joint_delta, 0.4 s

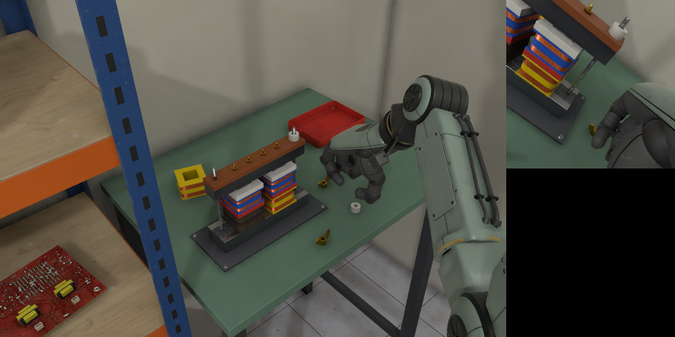R joints 29 5 104 23 -79 -38, 556 -155 843, 0 0 -100, 98 19 0, 16, tips 22 32 129, 23 81 130, 8 52 89, -13 48 79. Torso joints 684. Base. Camera 2 288 1440, 72 -33 -61, -45 -89 -6

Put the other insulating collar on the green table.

R457552585475386588501t500500500i500500500m500500500r500500499 B500500500
